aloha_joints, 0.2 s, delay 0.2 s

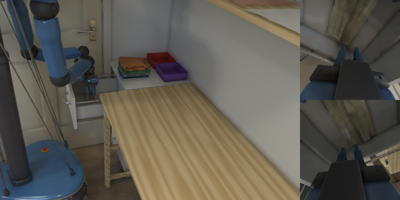R joints -39 4 85 -3 -87 -15, 385 16 701, 5 -2 -100, 81 -58 6, 26. L joints -8 -3 92 0 -86 -78, 427 167 703, 6 -1 -100, -100 -7 -6, 27. Torso joints 667. Base. Camera -310 -1453 1665, 53 67 -52, 81 -59 7
[-0.141, -0.051, 1.610, -0.004, -1.495, -1.355, 0.29, -0.680, 0.066, 1.475, -0.052, -1.514, -0.266, 0.28, 0.667, 0.000, 0.000, 0.000]

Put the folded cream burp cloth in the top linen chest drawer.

[-0.141, 0.019, 1.536, -0.003, -1.529, -1.082, 0.29, -0.624, 0.111, 1.422, -0.023, -1.528, -0.050, 0.31, 0.667, 0.000, 0.000, 0.000]
